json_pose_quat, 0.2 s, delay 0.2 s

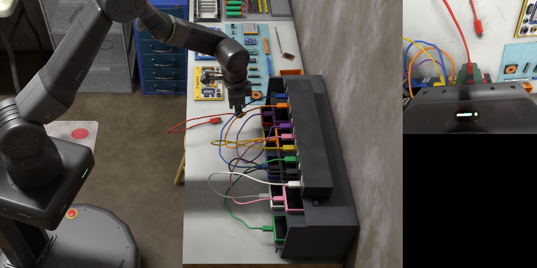R 546 384 81, 13 4 -99, -32 95 -1, 12. Camera 757 -610 1158, -21 62 -76, 95 32 0
{"arm": {"position": [0.546, 0.384, 0.081], "rotation": [0.067, -0.160, 0.985, 0.008], "gripper": 0.012}}

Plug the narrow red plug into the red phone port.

{"arm": {"position": [0.579, 0.405, 0.061], "rotation": [0.070, -0.159, 0.985, 0.010], "gripper": 0.000}}
